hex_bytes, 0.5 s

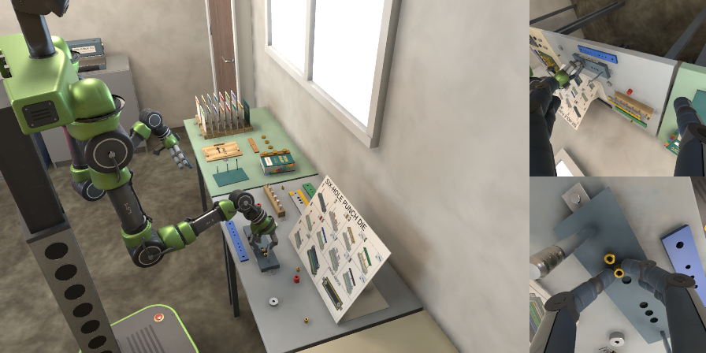R -28 1077 1074, 1 100 2, -99 1 13, 16, tips 0 -11 146, 12 13 145, -12 31 147. L -348 914 1403, 56 68 -47, -1 57 82, 126, tips 0 75 145, 12 -74 147, -12 -74 147. Base. Camera 1935, -1 57 82, 100 2 0

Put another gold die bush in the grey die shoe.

8947934E27F67FE893AA180073C8008008AB812800848800800800800800800800000800800800800800800800800800800800800
